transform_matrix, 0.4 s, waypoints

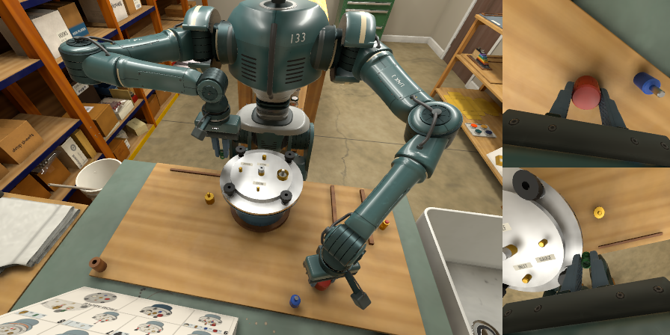R 302 -117 203, 0 0 -100, -2 -100 0, 14. L 553 194 35, 0 1 -100, 33 -94 -1, 40. Base. Camera 774 51 676, -67 -12 -74, -16 99 -1
right matrix: 1.000 -0.017 0.005 0.302 -0.017 -1.000 -0.002 -0.117 0.005 0.002 -1.000 0.203; gripper: 0.014
left matrix: 0.944 0.330 -0.002 0.553 0.330 -0.944 0.008 0.194 0.000 -0.009 -1.000 0.035; gripper: 0.040
base: 0.000 0.000 0.000

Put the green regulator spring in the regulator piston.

right matrix: 1.000 -0.017 0.006 0.329 -0.017 -1.000 0.002 0.011 0.006 -0.002 -1.000 0.277; gripper: 0.011
left matrix: 0.944 0.331 -0.001 0.553 0.331 -0.944 0.009 0.194 0.002 -0.009 -1.000 0.035; gripper: 0.036
